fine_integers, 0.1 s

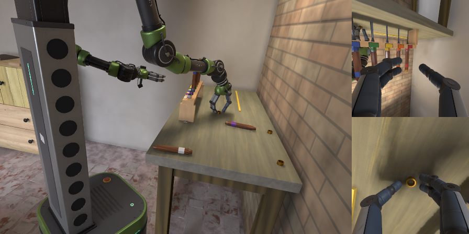R 599 -314 783, 0 0 -100, -88 47 0, 36, tips 0 -27 146, 12 26 147, -12 26 147. L 482 43 900, 90 -38 -19, 40 92 4, 35, tips 0 27 146, 12 -26 146, -12 -25 147. Base. Camera -363 -863 1181, 68 61 -39, 69 -72 8
59885,-31437,78334,16140,-26913,9,3620,0,-2716,14574,1152,2615,14669,-1151,2612,14665,48182,4262,90030,3866,17236,-2599,3533,0,2685,14575,1152,-2566,14630,-1152,-2549,14662,0,0,0

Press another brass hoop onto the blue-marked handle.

59979,-31424,77504,16184,-26983,-79,3606,0,-2722,14570,1152,2612,14690,-1151,2604,14697,48186,4250,90027,3862,17232,-2605,3542,0,2677,14579,1151,-2517,14650,-1152,-2501,14647,-13,10,1
